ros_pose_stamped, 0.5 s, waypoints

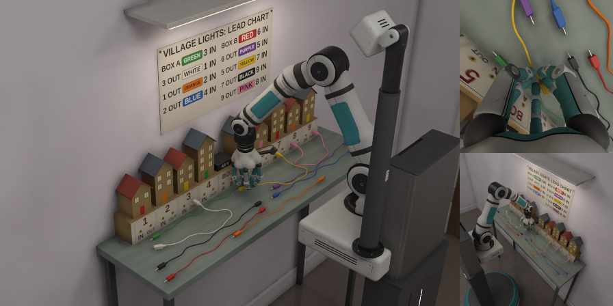R 529 19 909, 0 -12 -99, -1 99 -12, 20, tips 0 -16 147, 16 -5 146, 12 14 148, -12 14 148, -15 -5 147. Base. Camera -800 1597 2229, 58 -64 -50, -74 -67 1
pose: {position: {x: 0.5289, y: 0.0194, z: 0.9094}, orientation: {x: 0.004, y: -0.998, z: 0.061, w: 0.001}}
gripper: {position: 0.0195}
thumb: {thumb_x: 0.0000, thumb_y: -0.0164, thumb_z: 0.1471}
index: {index_x: 0.0156, index_y: -0.0048, index_z: 0.1465}
middle: {middle_x: 0.0117, middle_y: 0.0142, middle_z: 0.1475}
ring: {ring_x: -0.0116, ring_y: 0.0143, ring_z: 0.1477}
little: {little_x: -0.0154, little_y: -0.0050, little_z: 0.1466}
base: {forward: 0.0000, left: 0.0000, turn_left: 0.000}

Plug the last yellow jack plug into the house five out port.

pose: {position: {x: 0.5334, y: -0.0902, z: 0.9134}, orientation: {x: -0.161, y: -0.986, z: 0.049, w: 0.000}}
gripper: {position: 0.0036}
thumb: {thumb_x: 0.0000, thumb_y: -0.0171, thumb_z: 0.1468}
index: {index_x: 0.0159, index_y: -0.0053, index_z: 0.1470}
middle: {middle_x: 0.0022, middle_y: 0.0112, middle_z: 0.1435}
ring: {ring_x: -0.0011, ring_y: 0.0113, ring_z: 0.1434}
little: {little_x: -0.0157, little_y: -0.0052, little_z: 0.1467}
